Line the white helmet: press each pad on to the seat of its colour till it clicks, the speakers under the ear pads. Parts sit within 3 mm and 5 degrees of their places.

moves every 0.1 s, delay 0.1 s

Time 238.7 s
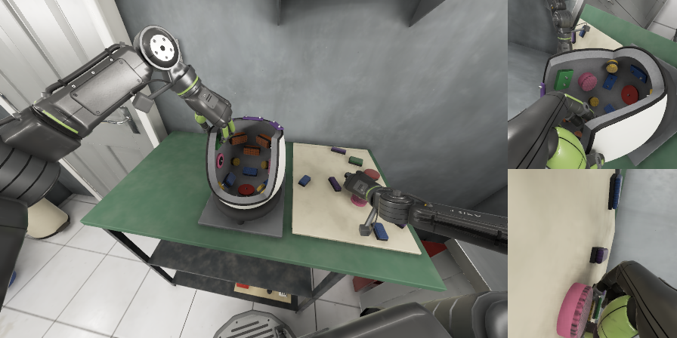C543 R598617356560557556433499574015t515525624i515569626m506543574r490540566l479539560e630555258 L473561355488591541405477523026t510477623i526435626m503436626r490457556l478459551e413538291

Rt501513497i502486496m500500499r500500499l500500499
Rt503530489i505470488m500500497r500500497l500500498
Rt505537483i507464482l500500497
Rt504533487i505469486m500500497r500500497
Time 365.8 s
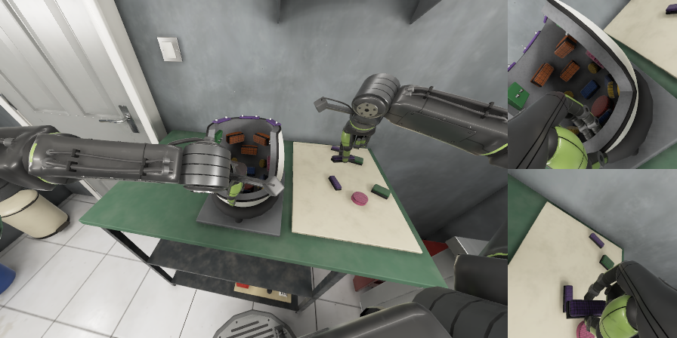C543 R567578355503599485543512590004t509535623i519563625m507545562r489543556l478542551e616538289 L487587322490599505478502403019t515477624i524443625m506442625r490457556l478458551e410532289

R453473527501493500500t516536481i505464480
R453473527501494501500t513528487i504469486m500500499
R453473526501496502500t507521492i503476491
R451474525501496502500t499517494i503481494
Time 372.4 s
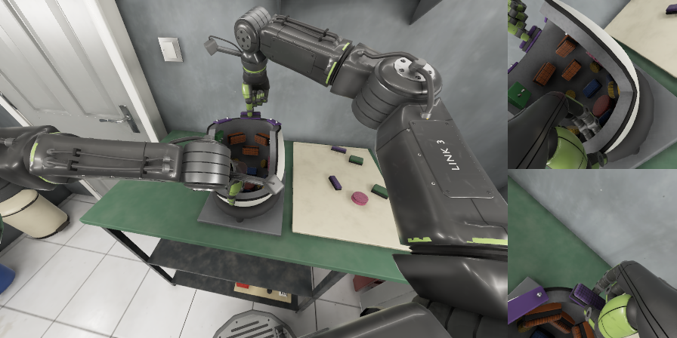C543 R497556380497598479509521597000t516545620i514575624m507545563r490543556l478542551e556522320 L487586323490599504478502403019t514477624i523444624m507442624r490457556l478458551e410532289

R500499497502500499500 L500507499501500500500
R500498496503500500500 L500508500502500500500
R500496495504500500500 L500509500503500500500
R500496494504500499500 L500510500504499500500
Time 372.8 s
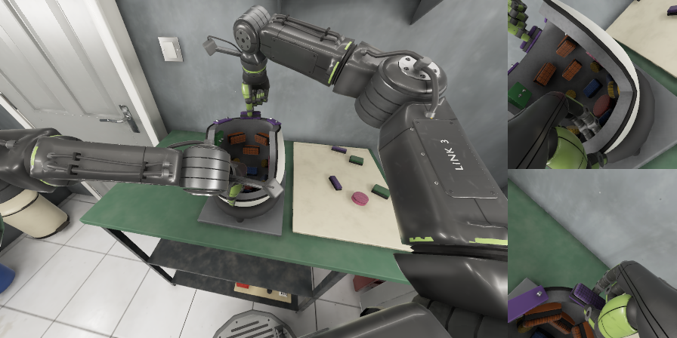C543 R497556379498598482509518598000t516545620i514575624m507545563r490543556l478542551e558521319 L487587323491599507477505403019t514477624i523444624m507442624r490457556l478458551e410533289

R499496494504500499500 L500510500504499500500
R499495494504500500500 L501511500503500500500
R500495494504500500500t506533476i514439467 L501511501503500500500
R500495494504500500500 L501511500504500500500
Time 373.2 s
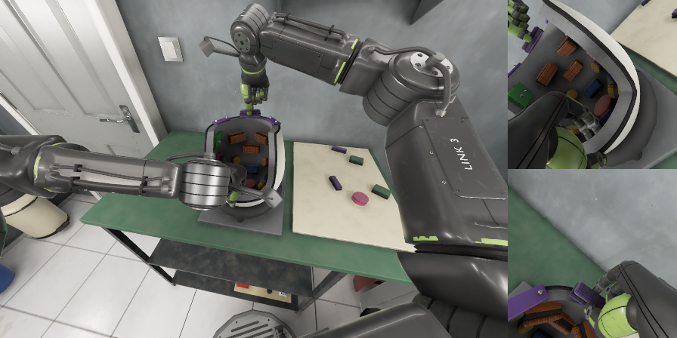C543 R497554377499599489509511599000t516547619i514577624m507545563r490543556l478542551e560520318 L487589323492599514478512403019t513477624i523444624m507442624r490457556l478458551e410534289

R500495493503500500500 L501511500504500501500
R500495493504500500500 L501512501503500501500
R500495493504500499500 L501512501503500500500t510446470
R501499500500500500500t505531477i514437466 L501499499500500500500
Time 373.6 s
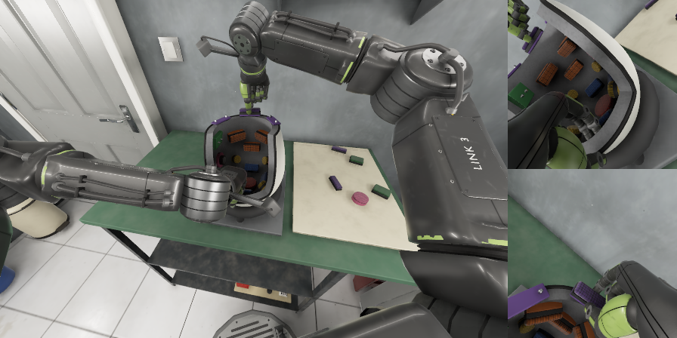C543 R497553375500600496508504600000t517548619i514577624m507545563r490543556l478542551e563519318 L487591324492598521478519404019t513477624i523444624m507442624r490457556l478458551e410536290

R501502502499500500500
hold
hold
R500499498 L500500499
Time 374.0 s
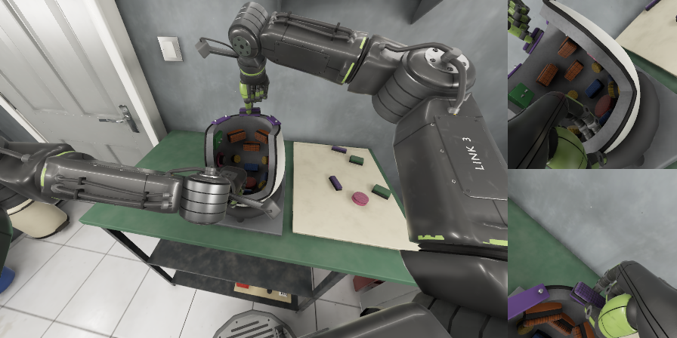C543 R497553375500600497508503600000t516548619i514577624m507545563r490543556l478542551e563518317 L487591323493597521478519404019t514477624i524443625m507442625r490457556l478458551e410536289

hold
Rt504527482i511444475
R499499498501500500500t502512494i504474495
Rt501500500i500499500 Lt507450475i496521489m498521487
R500500501t500501500i500501500 Lt502478494i498509496m499509495
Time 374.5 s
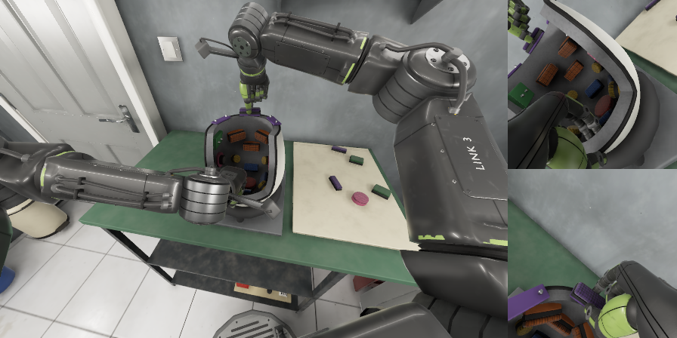C543 R497552375500600499508501600000t516546620i514576625m507545563r490543556l478542551e563518317 L487591323493597521478519404019t514477624i524443625m507442625r490457556l478458551e410536289

R500500504t500502499i500500499 L500499499t500501500i500499500m500499500
R501500508t500498501i502500501m500499505r500498505l500498504 Lt500503500i501498500m500497500
R501500510t500496502i502493501m499499511r500498509l501497507 Lt500505500i501496500m500496500
R502494508500501499500t500505499i502486499m500499507r500499506l501498505 Lt501510499i501484500m500484500r500502504l501502502
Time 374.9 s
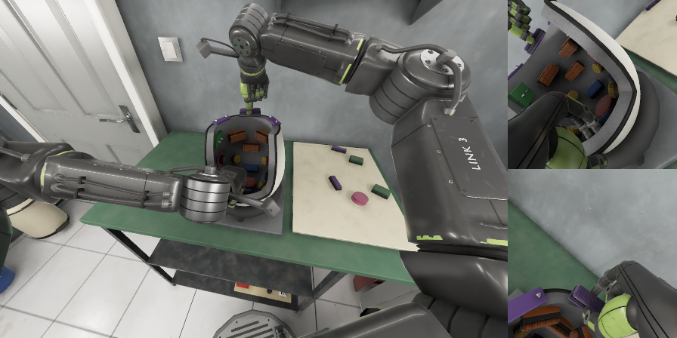C543 R497553378500600498508502600006t516540622i515578625m507544565r490541559l478540553e562519318 L487590324493597521478519404024t514479624i524440625m507439625r490457556l478458551e410536290

R504487504t502516494i503479496m500500501r500501500l501501500 Lt501507500i501480500m500483500r500501503l500501503
R511486500499500496500t500487501i500497500m500500502r500500502l500500502 Lt501502500i500486500m500488500r500502507l501502505
R519488498499499493500t499485501i499499501m500500504r500500502l500500502 Lt501498501i499496500r500500504l500501503
R525492498498500492500t498484500r500500502l500500502 Lt501497500r500500504
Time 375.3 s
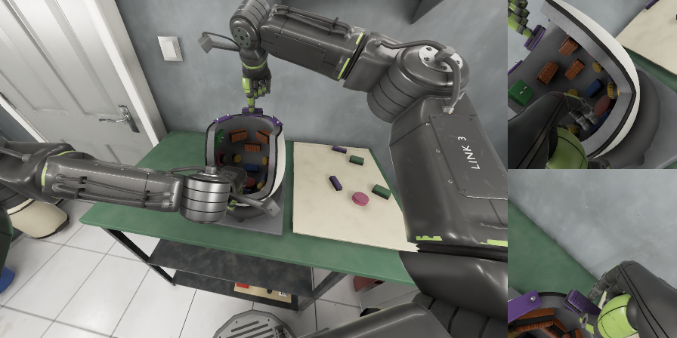C543 R500549379505600496508504600009t516532624i516567625m506543571r490541563l479539557e561518317 L487591324492598521478518404048t515486624i524422625m507423625r490459561l478460555e410536289

R527499498496500491500t499494500r500500502l501500502 L501498498t500498500r500500502l500500502
R528504500496500491500t500501500 L501492497r500500502
R530507501496501491500t500499500i500504500e508500499 L501483496r500500502
R534511503495502491500t500493500i500510500e510502499 L500475497498502503500r500500502l500500502
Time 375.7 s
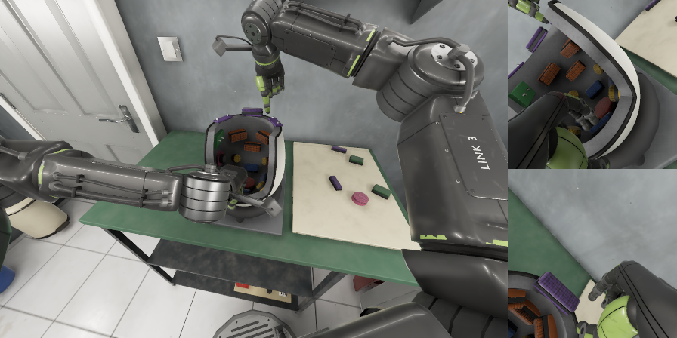C543 R513550379518598491509508599018t515523624i515569626m507543574r490541566l479539560e563517316 L487588323492598521478519404045t515483624i523424625m507423625r490459564l478460557e410535289

R539515504495503491500r500499500e511505500 L497471499496504506500r500501501
R545521506494504490500 L493471505492509510500r500501501
R549525508494505490500 L490474510488514514500l501501501
R551528509495506490500 L489477514487517514500
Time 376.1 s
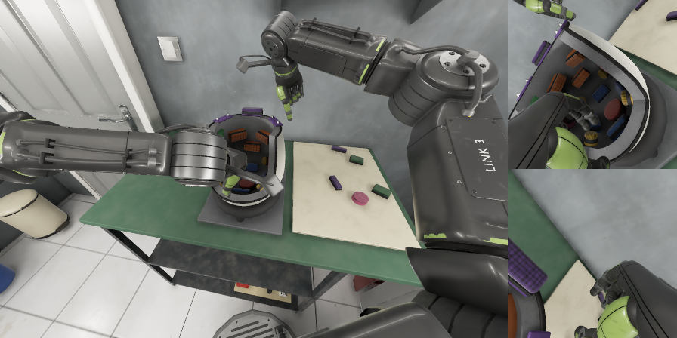C543 R531558382531593481516515598030t515516624i515578626m507543574r490540566l479539560e569519316 L485576324482598513467506406045t515483624i523424625m507423625r490460566l478460559e409527287

R552530509495506490500 L488480515487519513500
R551529509496506490500e511513502 L488480515488521511500
R551530509497507490500e509513502 L488480515488523509500
R550529509499507490500e508515503 L488481515488525508500
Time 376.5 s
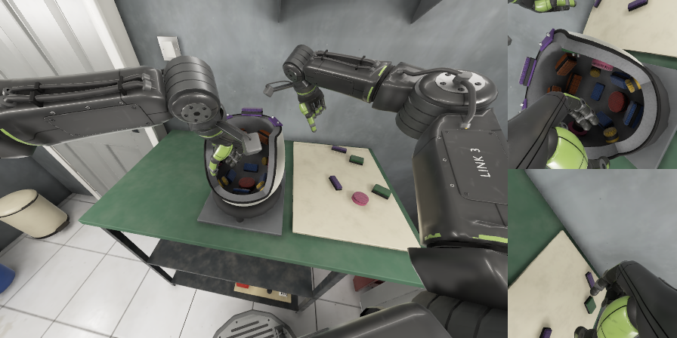C543 R555571386542586471528519594031t515515624i515579626m507544574r490540566l479539560e576526316 L479567331466594502442480421045t515483624i523424625m507423625r490460566l479461560e410523285

R550530509499507490500 L488481515488526506500
R551530508500506489500 L489481516489527503500
R552530508501506489500 L489481518490529501500
R551529508501505489500 L490481519492530498500
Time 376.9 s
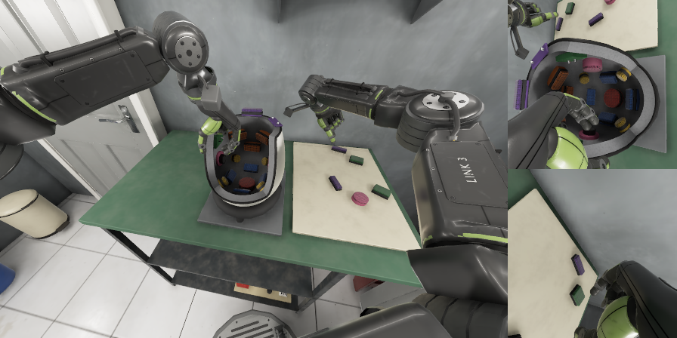C543 R578585390551578464540515590031t515515624i515579626m507544574r490540566l479539560e580533317 L475559338460592500418464455045t515483624i523424625m507423625r490460566l479461560e414524287

R551529508502504488500e499519504 L491481520494530495500
R547527507503503489500 L494484520497528493500
R542525506503502490500 L496486519500525490500
R535523504503501491500e499528504 L497489517502521490500
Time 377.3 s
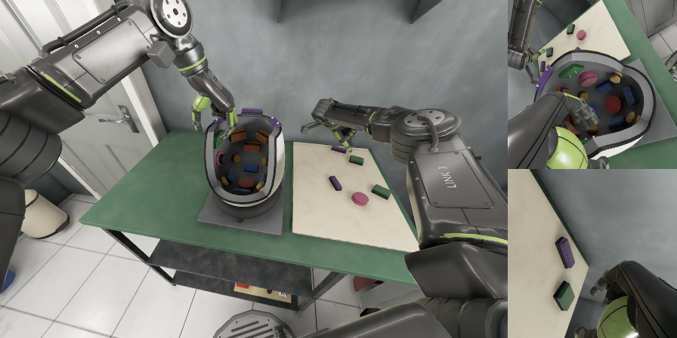C543 R601598394561570462548505588031t515515624i515579626m507544574r490540566l479539560e581542318 L472552348470595508405470497045t515483624i523424625m507423625r490460566l479461560e421526291

R527519502503500493500 L498492514503517491500
R517516500502500496500 L499496510503512493500
R505513499501500498500 L499499506502507496500
R499508499 L498501502501503498500
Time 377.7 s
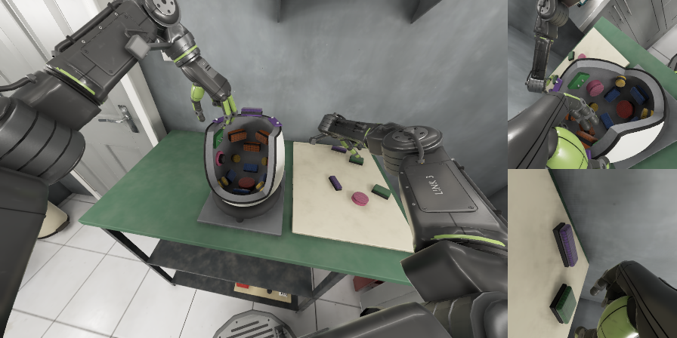C543 R611607395566565463549499587031t515515624i515579626m507544574r490540566l479539560e581551319 L472550354485597517403482518045t515483624i523424625m507423625r490460566l479461560e427528293

hold
L499499498
R499498497
hold
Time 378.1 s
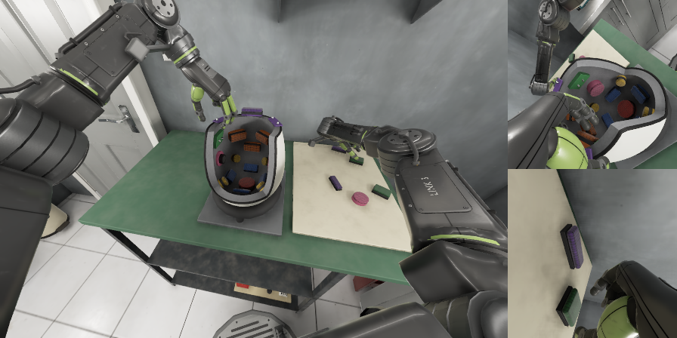C543 R611609396567565464549499587031t515515624i515579626m507544574r490540566l479539560e581553319 L472550355486598517403483520045t515483624i523424625m507423625r490460566l479461560e428528294

hold
hold
hold
R498498498
R498497498
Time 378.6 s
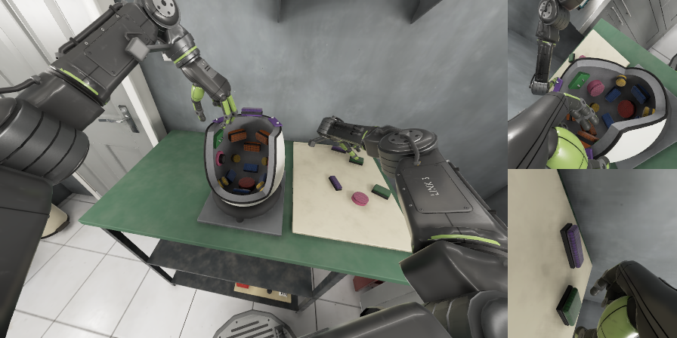C543 R611609395567565464549499587031t515515624i515579626m507544574r490540566l479539560e581553319 L472550355486598517403483519045t515483624i523424625m507423625r490460566l479461560e428528294

R498497498
hold
hold
R500505499 L501503499500502501500
R500512499 L502507500500504502500
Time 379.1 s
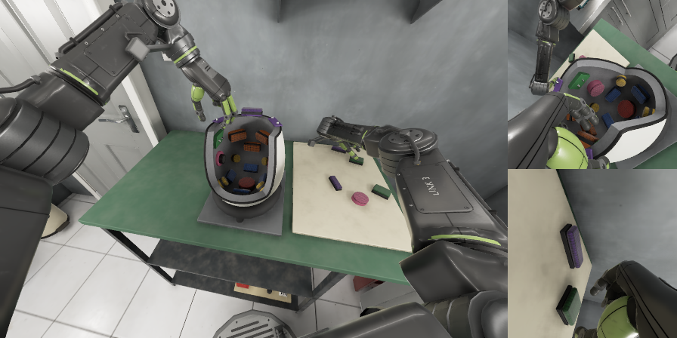C543 R611609395567565464549498587031t515515624i515579626m507544574r490540566l479539560e581552319 L472550355486597517403483519045t515483624i523424625m507423625r490460566l479461560e428528294

R500513498 L501512501500503502500
R500510498t500502500i500498500 L498514501
R499506498t501507499i501493499m500500499r500500499l500500499 L496514500
R498504498t500505500i500495500m499500500r500501500 L495513500e496506500
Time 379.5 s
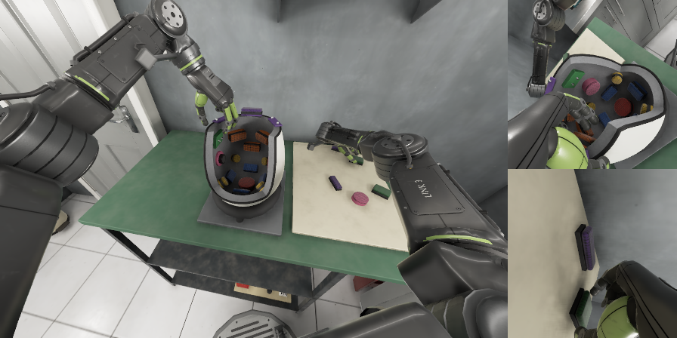C543 R611614396567565464549499587030t515515624i515578626m507544574r490540566l479539560e579556320 L473555356484597518405480523045t515483624i523424625m507423625r490460566l479461560e429530294

Rt500504500i500495500r500501500 L496511500
R500499498t500503500i500496500m500500501r500500501 L498508499
Rt500503500i500499500 L499505499
Rt501519496i502480495m500500499r500500499l500500499 L499502499t500496500i500504500m500504500
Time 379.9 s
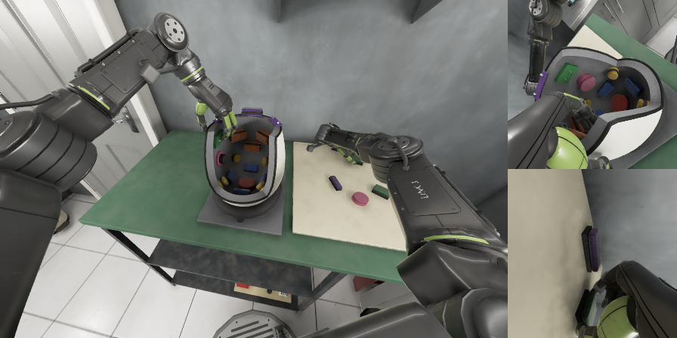C543 R611616396567565464549499587023t515520624i515573626m506543574r490541566l479539559e579557320 L472560357485597518405481523045t515483624i523424625m507423625r490460566l479461560e428533295

R499495498t504539485i505461484m500500497r500500497l500500498
R499491498t507552473i509450471l501500497 Lt500496500i500504500m500504500
R499486498t507548476i508453474m500500497r500500497 Lt500497500i500504500m500504500
R499484497t507545479i506454476m500500497r500500497l501501497 Lt500497500m500504500
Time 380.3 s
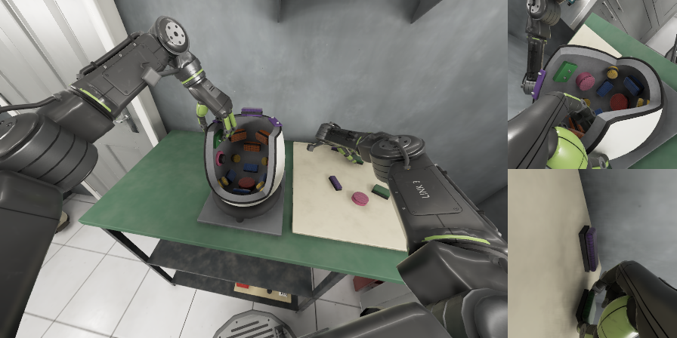C543 R611614396567565464549499587019t514524624i517571625m506543572r490540564l479539557e579556320 L472561358484597518405481523038t515480624i523427625m506427625r490460566l479461560e427533295

R499488497t506539483i507454479m500500497r500500497 Lt500497500i500504500m500504500
Rt505535485i508455481m500500497r500500497l500500498 Lt500501500i500503500m500504500
Rt504532487i507458484m500500497r500500497l500500498 Li500504500m500504500
Rt503528490i506463487m500500497l500500498 Lm500502500
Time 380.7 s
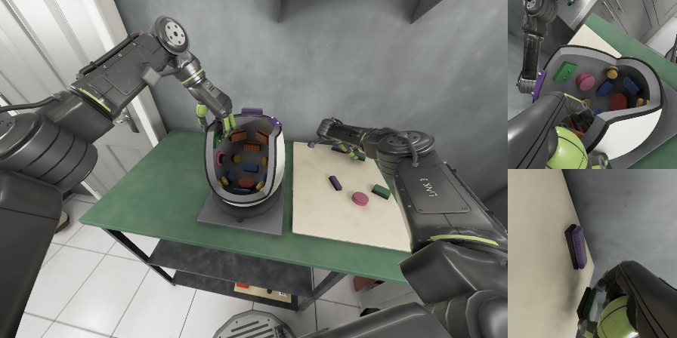C543 R611610396567565464549498587017t516526623i514574625m506543568r490540560l479540554e581554319 L472561358484597518405481523032t515479624i523432625m506432625r490460566l479461560e427533295

Rt501524492i505467490m500500497r500501497l500501498 Li500499500m499500500
Rt501522494i505471492m500500497 Lt502478495i499508497m499509496r500500499l500500499
Rt501522494i504475493m500501498l500501499 Lt505458484i498519493m499519491r500500497l500500497
Rt501519495i504479495m500501498r500501499l500501499 Lt507447472i497527489m499526486l501500497
